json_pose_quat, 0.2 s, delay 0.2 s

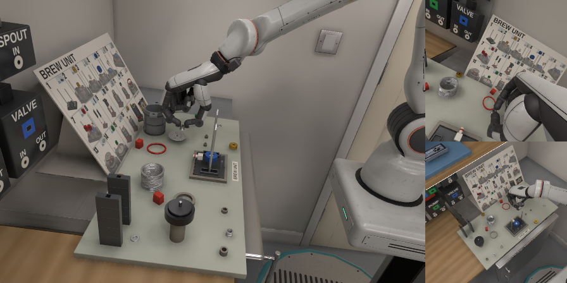R 647 -1 948, 0 14 -99, 100 1 0, 0, tips 24 50 155, 26 79 157, 10 61 91, -14 59 81, -31 59 73. Base. Camera 497 716 1342, 7 -86 -51, -98 -15 12
{"arm": {"position": [0.647, -0.001, 0.948], "rotation": [0.047, -0.701, -0.710, -0.049], "gripper": 0.000, "thumb": [0.024, 0.050, 0.155], "index": [0.026, 0.079, 0.157], "middle": [0.010, 0.061, 0.091], "ring": [-0.014, 0.059, 0.081], "little": [-0.031, 0.059, 0.073]}, "base": [0.000, 0.000, 0.000]}

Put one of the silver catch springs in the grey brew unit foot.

{"arm": {"position": [0.637, 0.005, 0.977], "rotation": [0.044, -0.779, -0.623, -0.052], "thumb": [0.025, 0.057, 0.152], "index": [0.027, 0.073, 0.154], "middle": [0.010, 0.063, 0.089], "ring": [-0.014, 0.060, 0.080], "little": [-0.030, 0.059, 0.073]}}
